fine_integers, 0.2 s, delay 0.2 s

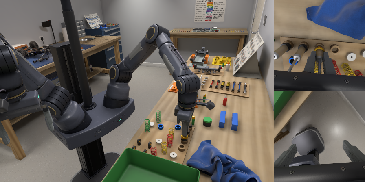R 310 -379 254, 0 1 -100, -39 -92 -1, 110. L 553 114 70, 0 0 -100, 29 -96 0, 16. Base. Camera 854 -449 589, -64 62 -45, 72 69 -7
31004,-37916,25440,-30720,6174,-5,11000,55321,11355,6956,-31068,-4627,19,1646,0,0,0

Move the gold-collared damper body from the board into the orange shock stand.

31000,-37910,25445,-30720,6175,-5,11000,55328,11358,9830,-31071,-4630,-4,0,-12,11,2
